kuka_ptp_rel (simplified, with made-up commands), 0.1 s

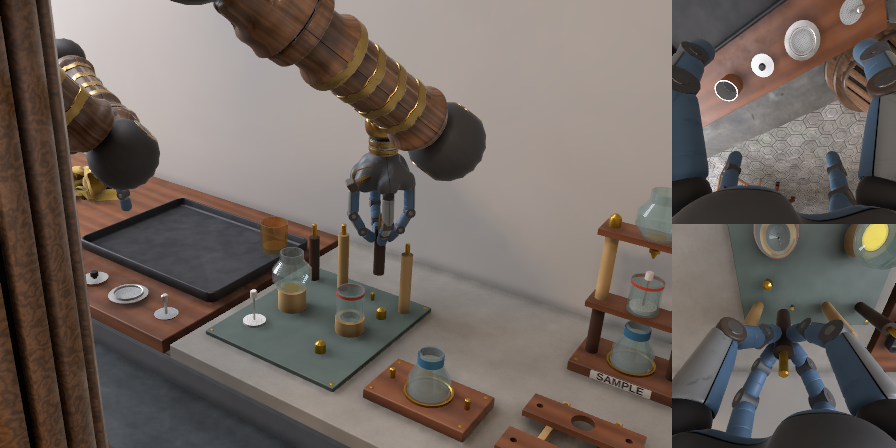R joints 45 53 -85 78 52 -86 3, 735 -269 939, 1 0 -100, 87 50 1, 17, tips 0 -18 177, 17 0 177, 0 19 178, -20 0 178. L joints -54 43 94 112 -44 -103 36, 560 332 995, 0 0 -100, 0 -100 0, 195, tips 0 110 179, 110 0 179, 0 -110 179, -110 0 179. Torso joints 564. Base. Camera -626 -664 1592, 86 31 -41, 35 -94 2

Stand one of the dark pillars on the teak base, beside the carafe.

R: PTP_REL {A1 3.64, A2 -0.40, A3 -0.88, A4 3.84, A5 -0.33, A6 -1.62, A7 -0.08}
R: GRIP(2.5)
L: PTP_REL {A1 0.04, A2 0.00, A3 -0.02, A4 -0.05, A5 0.00, A6 0.01, A7 0.01}
